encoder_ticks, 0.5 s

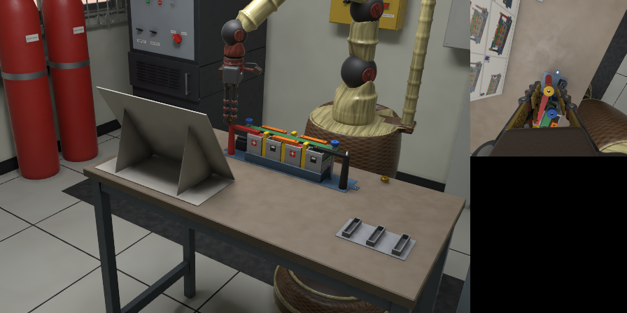R joints 39 0 30 99 0 50 36, 432 -317 143, 0 -1 -100, -96 -27 1, 34. Torso joints 186. Base. Camera 1799 413 713, -80 -42 -42, -47 88 2
2492,2047,2386,3179,2045,2615,2454,34,186,0,0,2048

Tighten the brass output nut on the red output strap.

2493,2049,2385,3179,2048,2616,1732,34,186,0,0,2048
